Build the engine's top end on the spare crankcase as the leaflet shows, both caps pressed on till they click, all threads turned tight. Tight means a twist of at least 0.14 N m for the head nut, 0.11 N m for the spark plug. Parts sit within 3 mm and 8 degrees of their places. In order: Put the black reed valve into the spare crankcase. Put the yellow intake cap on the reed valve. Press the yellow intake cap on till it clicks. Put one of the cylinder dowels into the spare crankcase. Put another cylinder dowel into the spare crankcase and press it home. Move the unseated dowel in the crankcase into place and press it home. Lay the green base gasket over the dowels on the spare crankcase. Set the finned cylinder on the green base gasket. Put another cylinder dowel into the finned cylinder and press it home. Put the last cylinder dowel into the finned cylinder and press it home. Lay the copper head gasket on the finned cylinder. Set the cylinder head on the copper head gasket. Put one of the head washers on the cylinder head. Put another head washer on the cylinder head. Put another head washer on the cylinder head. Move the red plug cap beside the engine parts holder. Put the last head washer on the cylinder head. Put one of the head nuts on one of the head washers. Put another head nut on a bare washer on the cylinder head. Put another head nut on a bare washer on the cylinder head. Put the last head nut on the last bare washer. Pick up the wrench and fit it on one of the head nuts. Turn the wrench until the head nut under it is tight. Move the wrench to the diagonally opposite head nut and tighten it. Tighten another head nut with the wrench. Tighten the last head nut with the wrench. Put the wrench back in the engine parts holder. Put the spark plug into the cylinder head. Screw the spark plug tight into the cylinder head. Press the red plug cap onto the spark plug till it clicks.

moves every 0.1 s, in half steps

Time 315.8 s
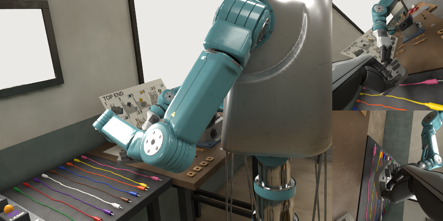C515 R462599510429571507491500400000t515541624i517552625m506545563e560549559 L459599486502597522491522403000t515461624i521449625m504449626e494558394

R560450548500514500500 L549450552500514500500
R558450547500512500500 L549450552500514500500
R558450547499512502500 L549450552502514501500
R560452548499514502500 L548452554502514501500
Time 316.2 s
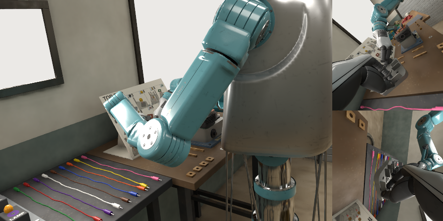C515 R473590519430570513482500402000t515541624i517552625m506545563e574546570 L468590495503598522482522404000t515461624i521449625m504449626e492557401

R561454549500514500500 L548452554500512500500
R561456549500514500500 L548454554500512500500
R561460551500514500500 L552460556500514500500
R562464552500514500500 L553464558502514501500
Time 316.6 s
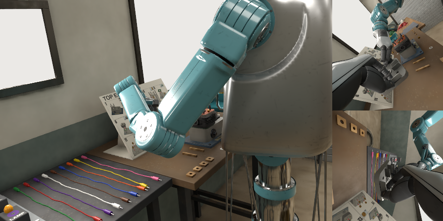C515 R487579531432570521471500404000t515541624i517552625m506545563e589540577 L480579508505598522471522407000t515461624i521449625m504449626e490556411

R563468554502512501500 L552468560502514501500
R563472554502512501500 L554472561500514500500
R563474556499514502500 L553474563500512500500
R564478557499514502500 L555474564502512501500
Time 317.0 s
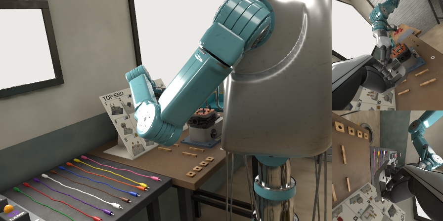C515 R501573543434569528461500408000t515541624i517552625m506545563e605529582 L491574521507597521462522410000t515461624i521449625m504449626e490554424

R565480555500514500500 L556476562502514501500
R566482553500514500500 L557482560502514501500
R565488551500514500500 L557486558500512500500
R561494545502512501500 L552492551500510500500e510480551
